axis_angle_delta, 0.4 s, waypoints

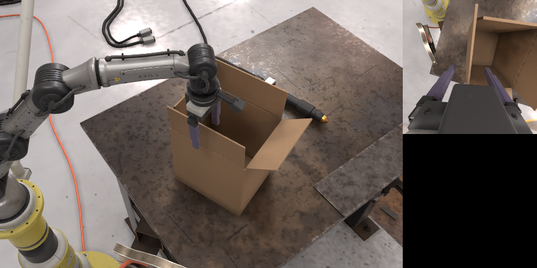R 513 168 326, 3 6 -100, 42 90 7, 72. Camera 607 -446 1127, -10 60 -79, 99 16 -1

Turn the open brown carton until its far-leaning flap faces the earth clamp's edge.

position: 0.2 0.3 -5.0; gripper: 4.6
